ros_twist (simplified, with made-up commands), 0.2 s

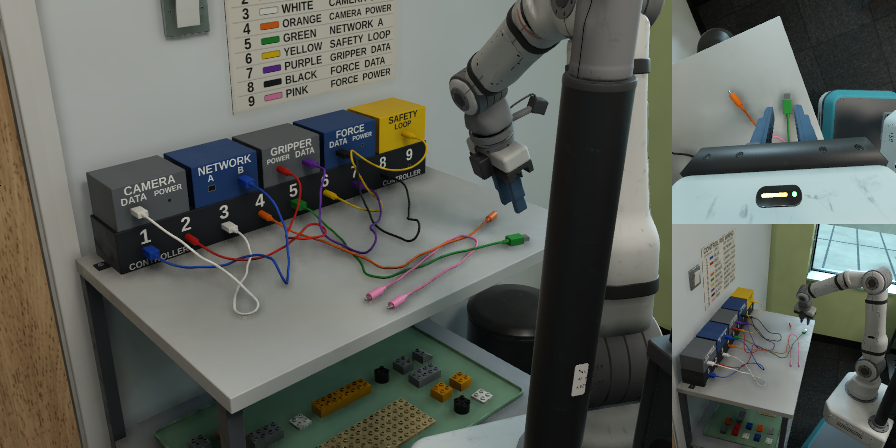R 486 -122 81, 7 -38 -92, -99 -11 -3, 28. Camera -541 491 574, 87 -26 -42, -29 -96 -2

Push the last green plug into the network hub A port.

twist: {linear: {x: -0.014, y: -0.016, z: -0.102}, angular: {x: -0.14, y: 0.10, z: -0.08}}
gripper: {position: 0.028}
